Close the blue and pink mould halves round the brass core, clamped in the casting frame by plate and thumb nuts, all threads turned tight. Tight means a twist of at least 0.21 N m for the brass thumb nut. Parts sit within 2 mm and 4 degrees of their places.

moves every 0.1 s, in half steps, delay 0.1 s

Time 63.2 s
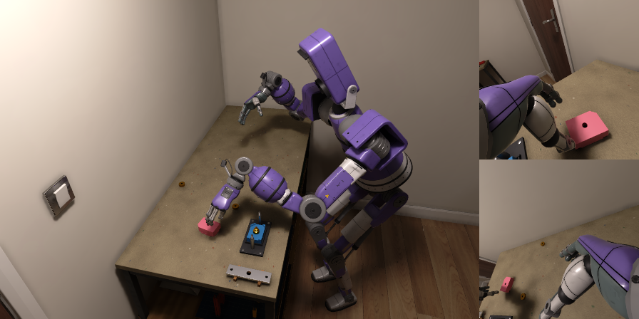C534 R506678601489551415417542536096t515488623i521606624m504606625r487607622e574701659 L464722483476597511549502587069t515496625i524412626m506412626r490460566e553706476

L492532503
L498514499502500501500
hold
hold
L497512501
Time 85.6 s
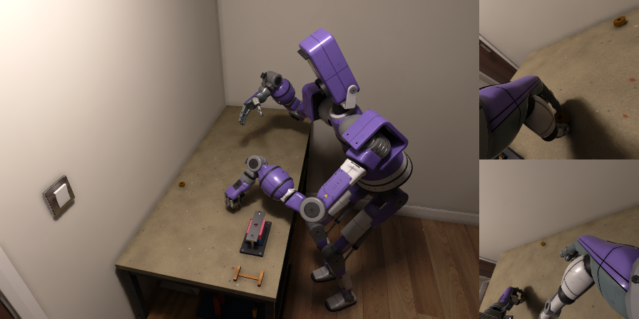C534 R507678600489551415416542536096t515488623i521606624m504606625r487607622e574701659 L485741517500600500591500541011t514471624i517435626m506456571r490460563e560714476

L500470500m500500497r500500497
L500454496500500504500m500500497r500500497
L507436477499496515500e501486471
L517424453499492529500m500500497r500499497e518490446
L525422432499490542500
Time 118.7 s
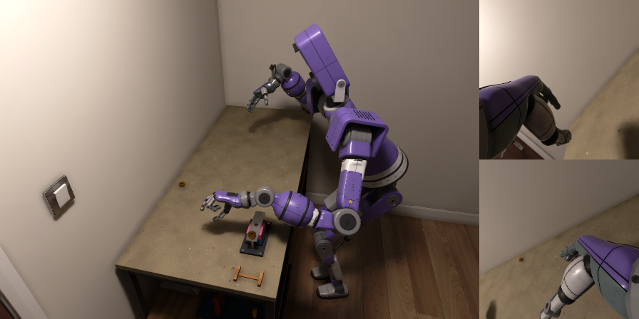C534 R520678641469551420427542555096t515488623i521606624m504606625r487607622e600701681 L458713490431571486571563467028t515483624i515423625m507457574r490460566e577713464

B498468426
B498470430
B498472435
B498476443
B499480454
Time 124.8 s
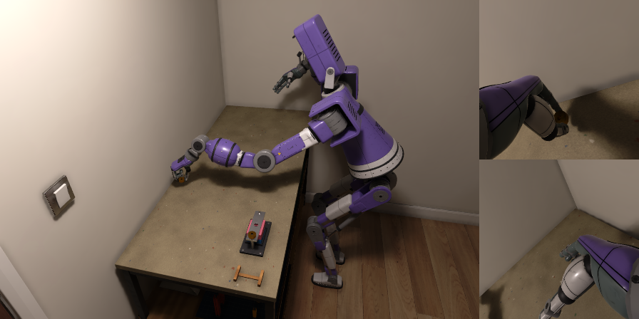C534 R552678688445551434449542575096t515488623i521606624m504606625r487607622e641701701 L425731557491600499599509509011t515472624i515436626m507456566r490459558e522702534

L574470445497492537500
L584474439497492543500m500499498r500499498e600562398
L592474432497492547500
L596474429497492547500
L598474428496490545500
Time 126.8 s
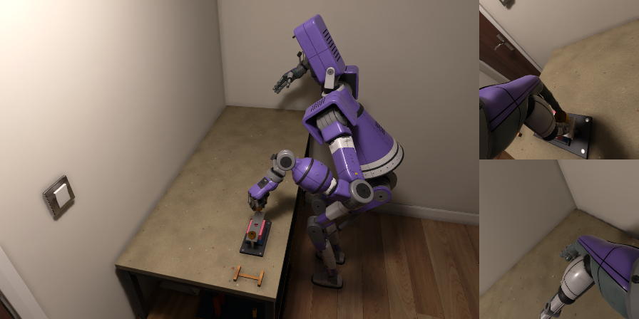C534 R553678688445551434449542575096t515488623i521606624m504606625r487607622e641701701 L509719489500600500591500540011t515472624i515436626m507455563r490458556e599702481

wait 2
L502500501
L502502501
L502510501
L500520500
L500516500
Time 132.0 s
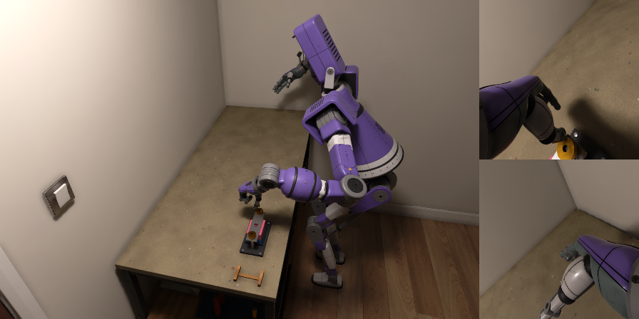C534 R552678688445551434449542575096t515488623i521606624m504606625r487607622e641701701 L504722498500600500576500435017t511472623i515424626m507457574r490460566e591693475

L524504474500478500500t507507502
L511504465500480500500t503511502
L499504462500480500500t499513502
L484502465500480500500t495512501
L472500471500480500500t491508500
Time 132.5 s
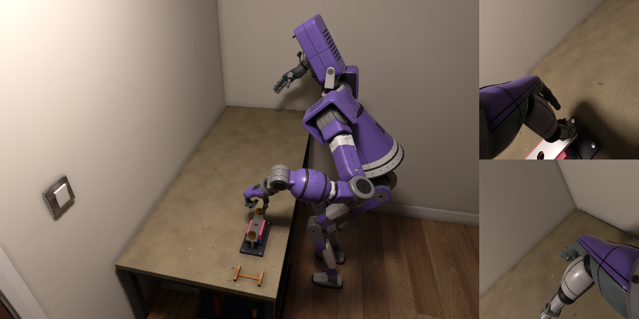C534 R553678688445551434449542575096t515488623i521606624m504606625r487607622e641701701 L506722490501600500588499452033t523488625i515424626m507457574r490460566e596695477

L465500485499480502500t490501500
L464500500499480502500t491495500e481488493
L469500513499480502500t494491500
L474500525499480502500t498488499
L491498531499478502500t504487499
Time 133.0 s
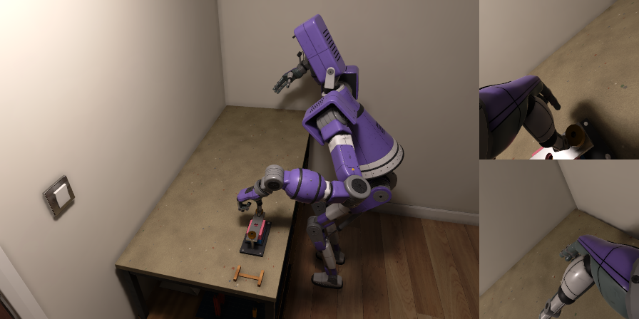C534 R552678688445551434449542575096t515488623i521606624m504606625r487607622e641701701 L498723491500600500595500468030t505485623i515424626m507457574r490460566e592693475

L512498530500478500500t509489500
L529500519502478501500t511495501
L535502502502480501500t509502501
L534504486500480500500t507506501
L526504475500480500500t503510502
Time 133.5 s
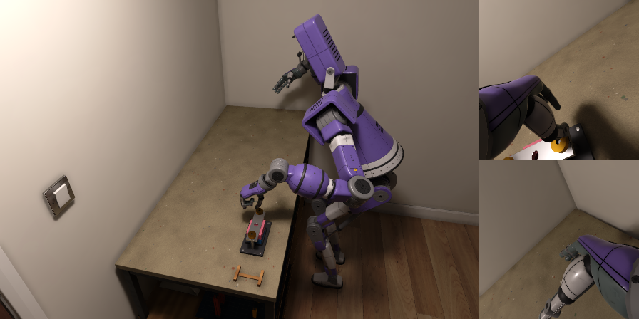C534 R553678688445551434449542575096t515488623i521606624m504606625r487607622e641701701 L504722493500600500599500485015t520471623i515424626m507457574r490460566e598696477

L514502467500480500500t498512502
L503502463500480500500t494511502
L487502462498480499500t491508501
L475500470497480501500t490501500
L466500483499480502500t491496499
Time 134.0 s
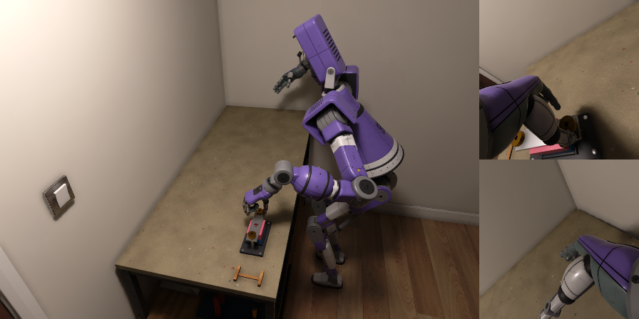C534 R553678688445551434449542575096t515488623i521606624m504606625r487607622e641701701 L504723485501600500600499503036t517492625i515424626m507457574r490460566e599696478

L464498496499480502500t494491499
L470498512499480502500t499489499
L480498526499480502500t504489500
L497498532500480500500t508491500
L516500530502480501500t510497501
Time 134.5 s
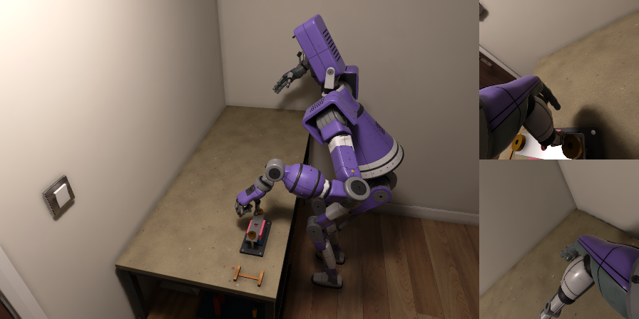C534 R552678688445551434449542575096t515488623i521606624m504606625r487607622e641701701 L498723488501600500598499521020t508475623i515424626m507457574r490460566e592695477

L529502519502478501500t510503501
L536502504500478500500t507508502
L534502490500480500500t503511502
L528502480500482500500t498512502
L518502482498488499500t495511501
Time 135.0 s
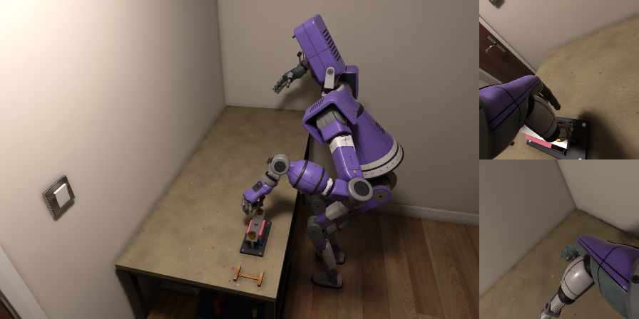C534 R553678688445551434449542575096t515488623i521606624m504606625r487607622e641701701 L506723488500600500592500540027t523482625i515424626m507457574r490460566e598698479

Lt492507500
Lt491503500
Lt494500500
L499500497t497498500
L500500487t500495500
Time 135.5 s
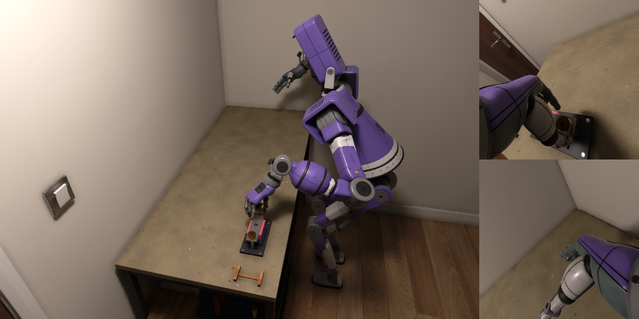C534 R553678688445551434449542575096t515488623i521606624m504606625r487607622e641701701 L507723487500600500592500540032t514487625i515424626m507457574r490460566e598698479

L499500475t501495500
L489500472t501493499e498492495
L476500477t500492499
L465498485t501490499
L459498497t503490499
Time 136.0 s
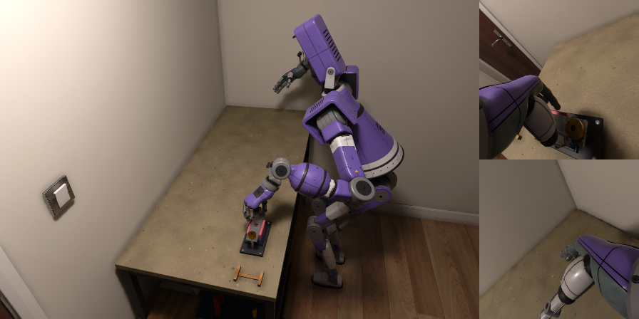C534 R553678688445551434449542575096t515488623i521606624m504606625r487607622e641701701 L503723481501600500592499540030t511485624i515424626m507457574r490460566e596697478

L466498519t505491500
L480500537t504497500
L501500538t503501501
L519500529t500504501
L530500517t499505501
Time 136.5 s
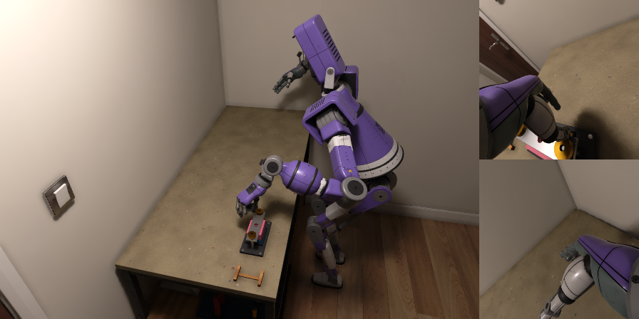C534 R552678688445551434449542575096t515488623i521606624m504606625r487607622e641701701 L501723489500600499592500540019t518475624i515424626m507457574r490460566e592696477

L533500505t497507500
L532502494t496510500
L530502484t493513501
L529504487t489514501
L528506494t486515501
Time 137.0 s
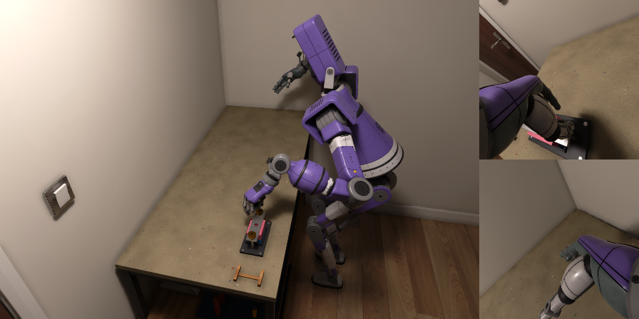C534 R552678688445551434449542575096t515488623i521606624m504606625r487607622e641701701 L507723488500600500591500541028t519483625i515424626m507457574r490460566e599698479

L516502499t489506499
L507500504500500500500t500498500
Lt503494500
Lt505494500
hold
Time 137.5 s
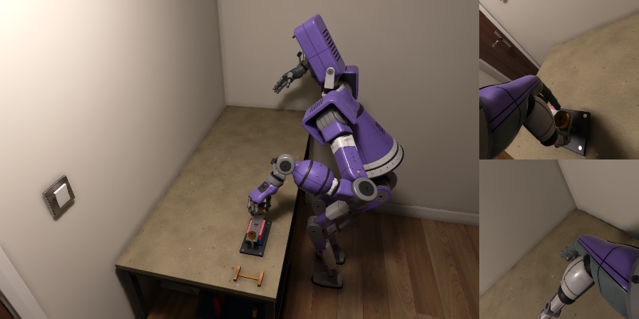C534 R553678688445551434449542575096t515488623i521606624m504606625r487607622e641701701 L510723489500600500591500541027t515482624i515424626m507457574r490460566e601699480

hold
Lt500498500i500504500
Lt500496500i500506500
Li500506500
Lt500496500i500506500
Lt500496500i500506500
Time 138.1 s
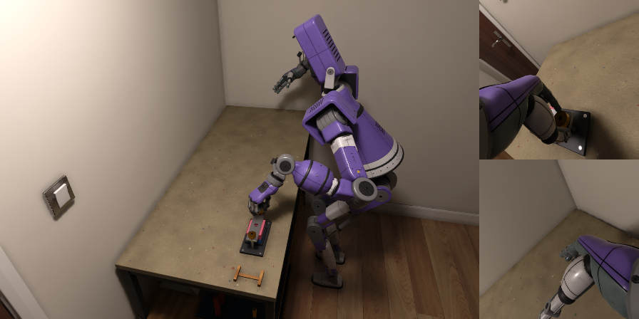C534 R553678688445551434449542575096t515488623i521606624m504606625r487607622e641701701 L510723489500600500591500541020t515478624i515431626m507457574r490460566e601699480

Lt500496500i500507500
Lt500496500i500507499
Lt500496500i500502499
L501500498t500499500i501505499
Lt501484496i503520494m500500499r500500498
Lt503468488i506535485m500500497r500500497
Lt505458480i509543475r500500497
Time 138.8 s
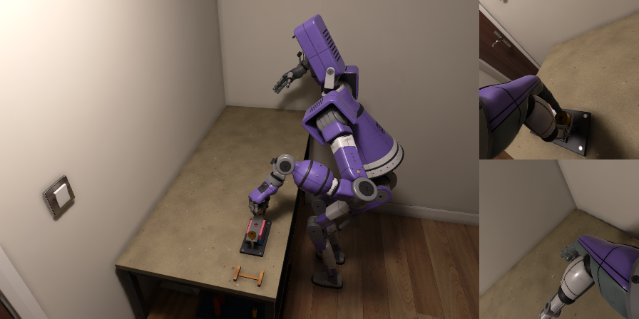C534 R553678688445551434449542575096t515488623i521606624m504606625r487607622e641701701 L509723488500600500591500541012t515474624i515437626m507457573r490460565e601699480

L502500501500502500500m500500497r500500497
L502500501500516500500t505458480i509543475m500500497r500500497
L500500500500532500500m500500497r500500497
L500500500500538500500m500500497r500500497
L499500502502540501500
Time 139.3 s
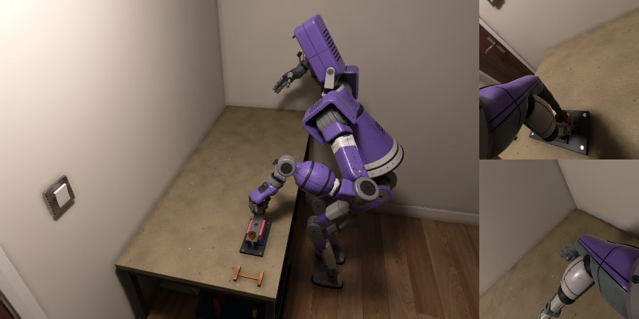C534 R553678688445551434449542575096t515488623i521606624m504606625r487607622e641701701 L510723488500600499597500526011t518472624i515437626m507457569r490460560e603698480

L499500502502540501500t500460480m500500497r500499497
L498500504500538500500
L500500504500540500500t498460480i510544474m500500497
L500500504501538498500m500499498r500499499
L498500504501524498500
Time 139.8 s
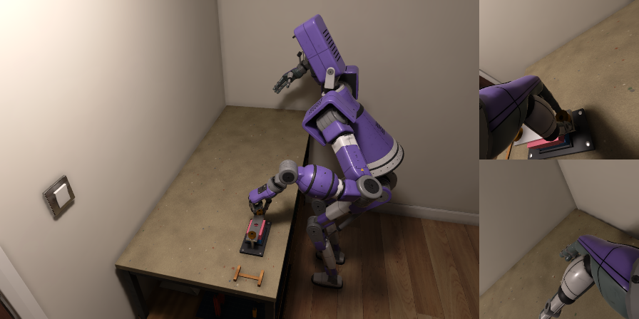C534 R553678688445551434449542575096t515488623i521606624m504606625r487607622e641701701 L510723488500600500599500490010t521471624i515436626m507456565r490459557e604696479

Lt496461481m500499499r500498499
hold
hold
L500500504500518500500
L499500506500536500500t494461481
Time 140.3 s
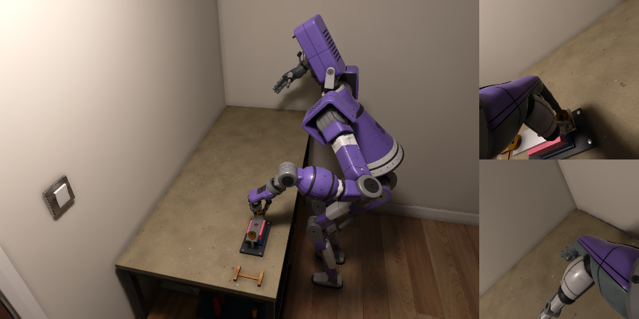C534 R553678688445551434449542575096t515488623i521606624m504606625r487607622e641701701 L510723488500600499598500479011t522471624i515436626m507455563r490457556e604695478

L499500506501542498500t493461481i509545473
L500500504501538498500
L500500504500526500500
hold
L500500504501504498500t491461481
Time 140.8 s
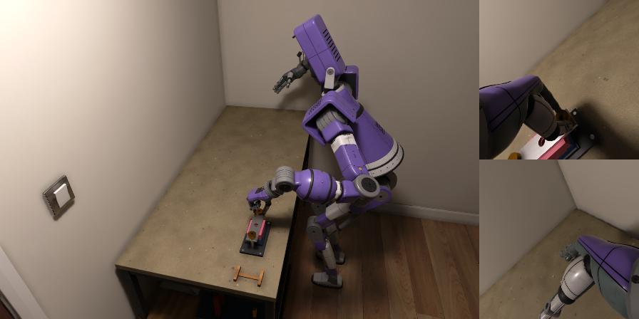C534 R553678688445551434449542575096t515488623i521606624m504606625r487607622e641701701 L509723488499600499590500456011t523471624i515436626m507455563r490457556e601694477

hold
L500500504501506498500
L502500505501520498500
L502500505500534500500t490461481i509546473
L502500505500540500500
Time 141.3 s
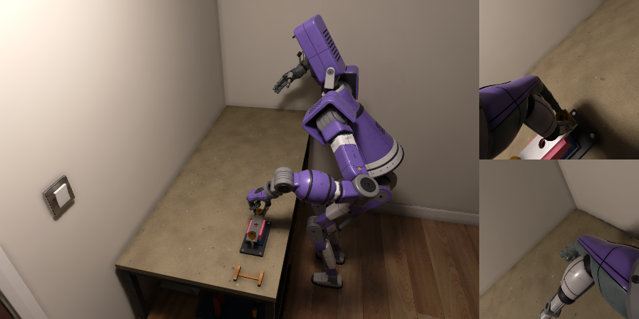C534 R552678688445551434449542575096t515488623i521606624m504606625r487607622e641701701 L509723488499600500584500445011t523471624i515435626m507455563r490457556e599693476

L501500503501540498500t489461481i509547472
L495500493500526500500
hold
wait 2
L493498492t496480493i504525490
L493496492t501500500i500501500
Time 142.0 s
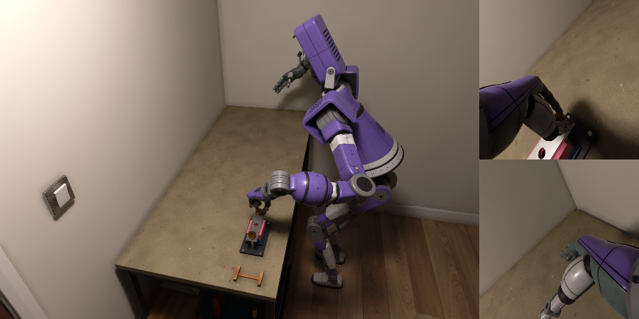C534 R553678688445551434449542575096t515488623i521606624m504606625r487607622e641701701 L511723490500600501572501431009t519470624i516437625m507455563r490457556e596692476

Lt499501500i499499500
Lt499501500i496497500
L496498496t498501499i499499499
L496496498t497501499i499498499
L498480499t495507500i498492499m500501504r500502504
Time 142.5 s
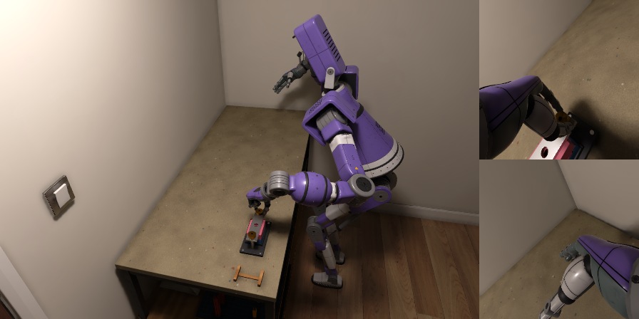C534 R553678688445551434449542575096t515488623i521606624m504606625r487607622e641701701 L510722489500600500572500430015t521474624i517434626m507455563r490457556e596692475

L497460501t494511500i498488499m499500506r500501505
L489442504498494508500t495509500i499492500m499500506r500501505e495484493
L475432510498488517500t498504500m500500506r500501505
L459442515496480530500t500500501m500501505r500501505
L445462520495474538500t500499501r500501504
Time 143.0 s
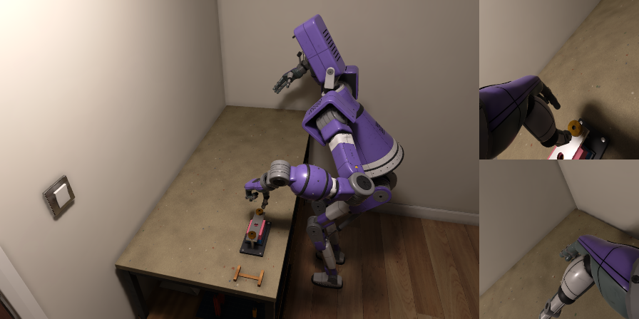C534 R553678688445551434449542575096t515488623i521606624m504606625r487607622e641701701 L505709490491600499576506435030t515484624i515423625m506456571r490459563e594690474

L439470523494470544500m500500502
L439472523496470545500
L439472523496472545500
L439472523496472545500
L444476523495474542500
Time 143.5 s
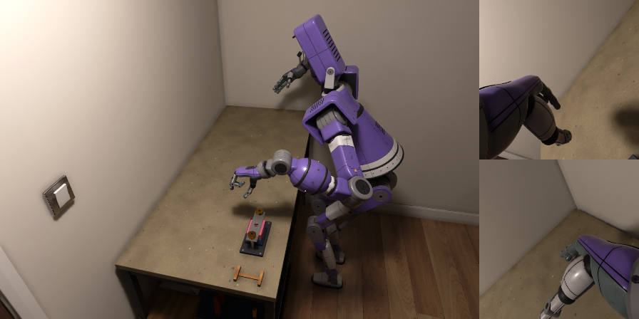C534 R553678688445551434449542575096t515488623i521606624m504606625r487607622e641701701 L488700496455588486583535456028t515483625i515423625m506456574r490460566e594697478

L446478522496476540500
L457482519497480532500
L468486515497486523500
L483494507498492513500
L495498502
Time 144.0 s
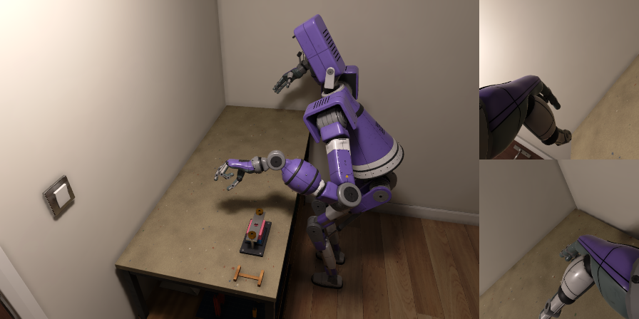C534 R552678688445551434449542575096t515488623i521606624m504606625r487607622e641701701 L475694500435571473576558469028t515483625i515423625m506456574r490460566e587707484

hold
hold
hold
hold
hold
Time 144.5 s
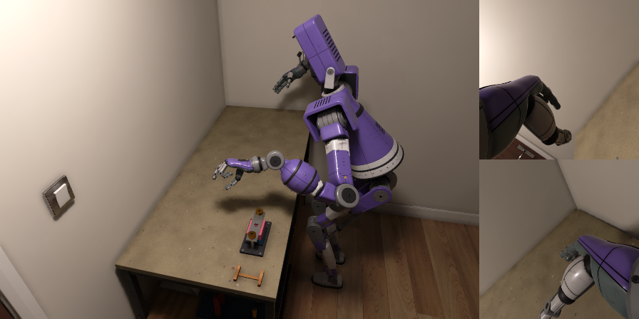C534 R553678688445551434449542575096t515488623i521606624m504606625r487607622e641701701 L475694500435571473576558470028t515483625i515423625m506456574r490460566e587707484

hold
hold
hold
hold
hold
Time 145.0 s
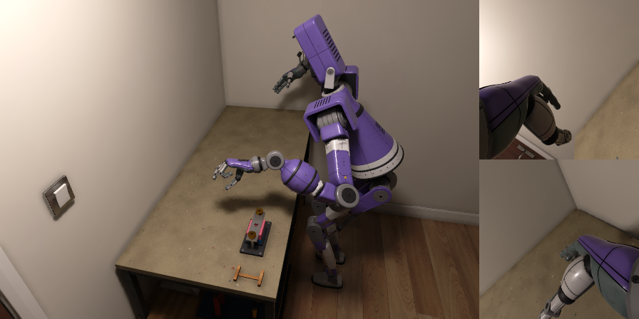C534 R553678688445551434449542575096t515488623i521606624m504606625r487607622e641701701 L475694500435571473576558470028t515483625i515423625m506456574r490460566e587707484

done
